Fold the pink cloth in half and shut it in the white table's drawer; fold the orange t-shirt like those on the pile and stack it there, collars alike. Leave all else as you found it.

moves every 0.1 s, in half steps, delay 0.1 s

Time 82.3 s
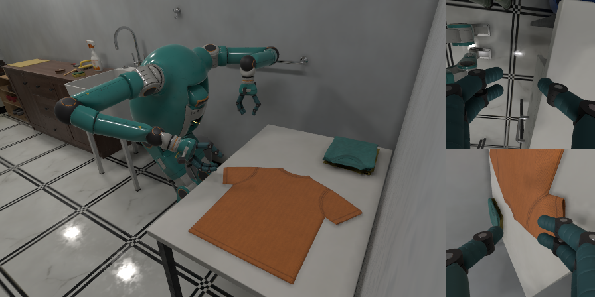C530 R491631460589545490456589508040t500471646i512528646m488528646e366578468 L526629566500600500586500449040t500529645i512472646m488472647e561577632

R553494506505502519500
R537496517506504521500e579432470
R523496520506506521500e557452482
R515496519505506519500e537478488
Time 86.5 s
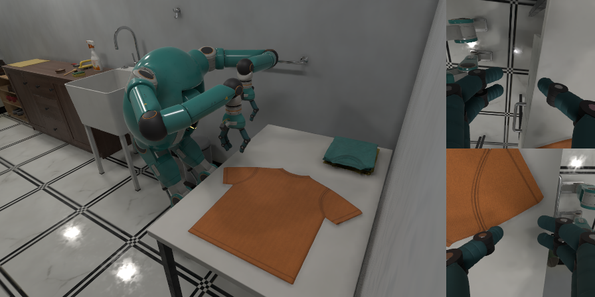C530 R505628477500600500415500552040t500471646i512528646m488528646e443584438 L521629548499600499586500449040t500529645i512472646m488472647e557577614

B509466498
B510464497
B511462497
B511462497
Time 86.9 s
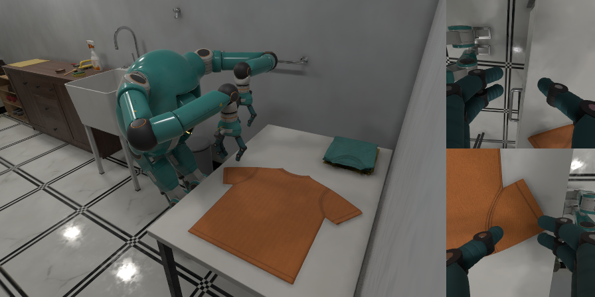C530 R501628462500600500415500553040t500471646i512528646m488528646e438584424 L517629533499600499585500448040t500529645i512472646m488472647e553577598

B511461497
B511461497
B511460497
B511460497
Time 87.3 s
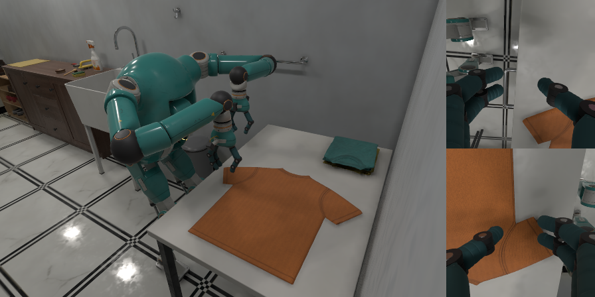C530 R495628444500600500415500553040t500471646i512528646m488528646e433584407 L512629515499600500585500447040t500529645i512472646m488472647e549577580

B511461498
B511462498
B510463497
B510464497
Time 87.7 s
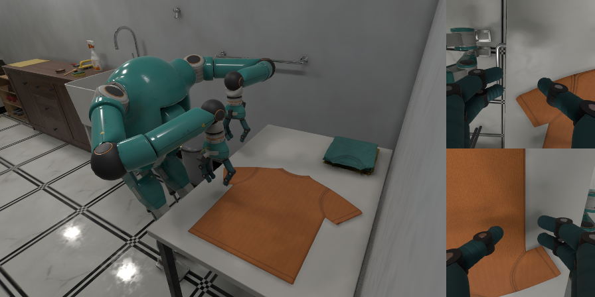C530 R490628427500600500416500554040t500471646i512528646m488528646e427584390 L507629498499600500584500447040t500529645i512472646m488472647e544577562

B510466498
B509468498
B508470498
B508472498
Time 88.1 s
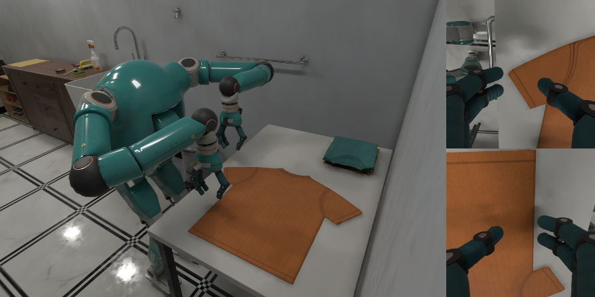C530 R484628409500600501416500555040t500471646i512528646m488528646e420584372 L502629481499600500584500446040t500529645i512472646m488472647e539577543

B507474498
B506477498
B505481499
B505484499
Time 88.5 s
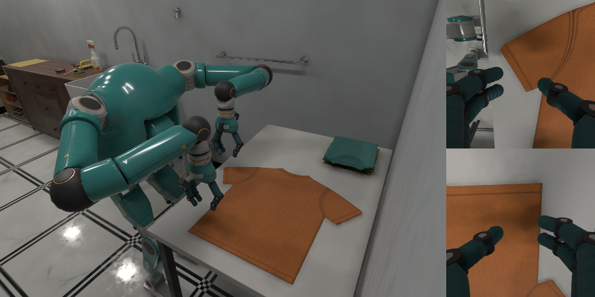C530 R481628399500600501417500555040t500471646i512528646m488528646e417584364 L499629470499600500584500445040t500529645i512472646m488472647e537577535

B504487499
B503490499
B502493499
hold
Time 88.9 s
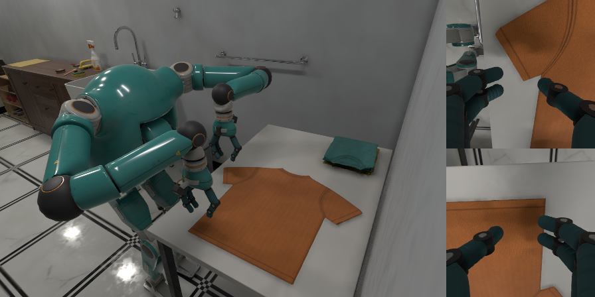C530 R479628393500600501417500555040t500471646i512528646m488528646e415584358 L497629464499600500584500445040t500529645i512472646m488472647e535577528

hold
hold
E502496
E512477
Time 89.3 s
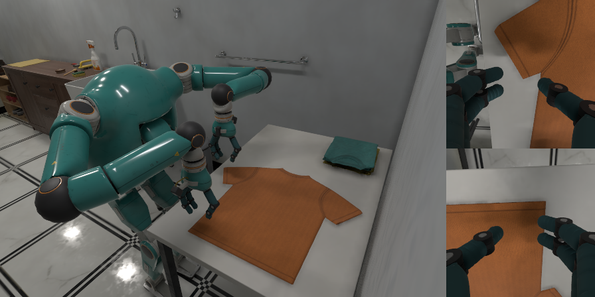C530 R478628393500600500417500555040t500471646i512528646m488528646e415584357 L497629464499600500584500445040t500529645i512472646m488472647e535577528

E527451
E537432
E537434
E525455
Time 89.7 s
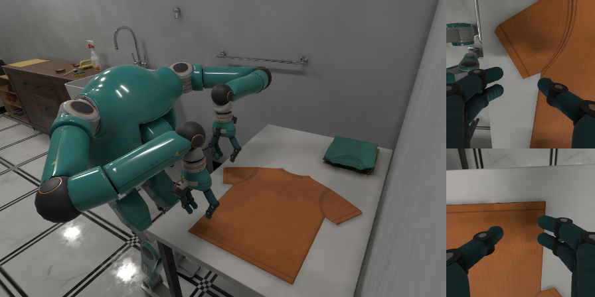C530 R478628393500600500417500555040t500471646i512528646m488528646e415584357 L497629464499600500584500445040t500529645i512472646m488472647e535577528

hold
hold
hold
hold
